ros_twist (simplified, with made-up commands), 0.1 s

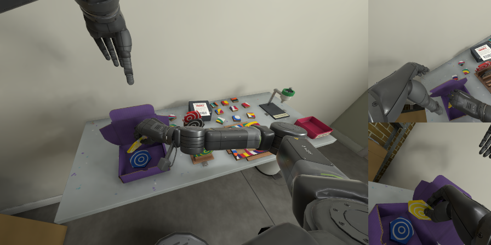R 456 -5 145, 43 39 -81, 61 53 59, 3, tips 16 39 124, 20 57 126, 5 56 125, -13 53 122, -27 52 109. L 475 -25 398, 0 0 -100, -100 0 0, 96, tips 15 12 123, 21 -106 124, 4 -106 125, -13 -107 122, -28 -104 102. Base. Camera 92 -32 546, 67 -27 -69, -36 -93 1

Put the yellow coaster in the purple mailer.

right_twist: {linear: {x: 0.009, y: 0.012, z: -0.002}, angular: {x: -0.01, y: -0.04, z: 0.06}}
right_gripper: {position: 0.000}
right_thumb: {thumb_x: 0.000, thumb_y: 0.000, thumb_z: 0.000}
right_index: {index_x: 0.000, index_y: 0.000, index_z: 0.000}
right_middle: {middle_x: 0.000, middle_y: 0.000, middle_z: 0.000}
right_ring: {ring_x: 0.000, ring_y: 0.000, ring_z: 0.000}
right_little: {little_x: 0.000, little_y: 0.000, little_z: 0.000}
left_twist: {linear: {x: 0.000, y: 0.000, z: 0.000}, angular: {x: 0.00, y: 0.00, z: 0.00}}
left_gripper: {position: 0.096}
left_thumb: {thumb_x: 0.000, thumb_y: 0.000, thumb_z: 0.000}
left_index: {index_x: 0.000, index_y: 0.000, index_z: 0.000}
left_middle: {middle_x: 0.000, middle_y: 0.000, middle_z: 0.000}
left_ring: {ring_x: 0.000, ring_y: 0.000, ring_z: 0.000}
left_little: {little_x: 0.000, little_y: 0.000, little_z: 0.000}
cmd_vel: {linear: {x: 0.000, y: 0.000}, angular: {z: 0.00}}
